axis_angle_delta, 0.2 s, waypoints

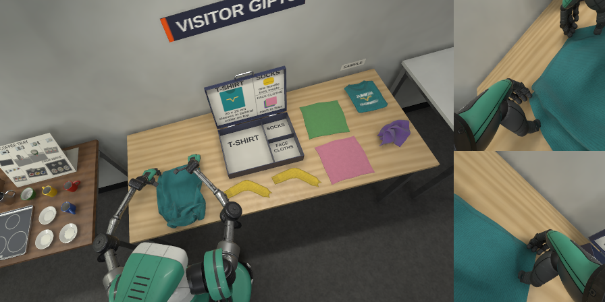R 738 -130 817, 0 1 -100, 100 7 0, 52, tips 15 13 125, 21 80 125, 4 80 125, -12 81 122, -28 83 109. L 713 119 820, 1 -1 -100, -94 35 -1, 52, tips 15 -13 124, 21 -80 125, 4 -80 125, -12 -81 122, -28 -83 109. Base. Camera -22 -414 2270, 48 4 -87, -21 -97 -16

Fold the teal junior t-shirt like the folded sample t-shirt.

right position: 0.0 0.0 -0.5; rotation: 0.22 -0.86 0.45 0.1; gripper: 5.2; thumb: 0.0 0.0 0.0; index: 0.0 0.0 0.1; middle: 0.0 0.0 0.0; ring: 0.0 0.0 0.0; little: 0.0 -0.1 0.0
left position: 0.0 0.0 -0.4; rotation: 0.00 -1.00 -0.05 0.1; gripper: 5.2; thumb: 0.0 0.0 0.0; index: 0.0 0.0 0.0; ring: 0.0 0.0 0.0; little: 0.0 0.0 0.0
